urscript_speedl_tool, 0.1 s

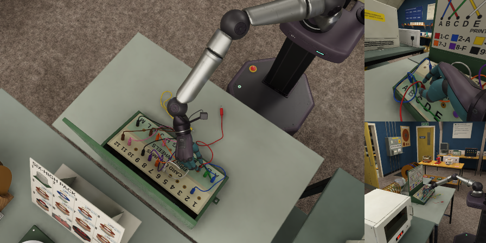R 57 1272 258, 49 77 -42, -27 -33 -91, 7, tips 15 31 124, 15 62 125, 6 44 75, -10 40 66, -21 39 60. Base. Camera 2192, -1 95 32, 100 1 0

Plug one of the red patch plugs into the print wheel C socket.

speedl(in_tool([0.000, 0.000, 0.000, 0.00, 0.00, 0.00]), a=5)
rq_move(255)
set_thumb([-0.010, -0.016, 0.020])
set_index([0.000, 0.006, 0.020])
set_middle([0.000, 0.000, 0.019])
set_ring([0.000, 0.000, 0.010])
set_little([0.000, -0.010, 0.020])
set_base([0.000, 0.000, 0.00])
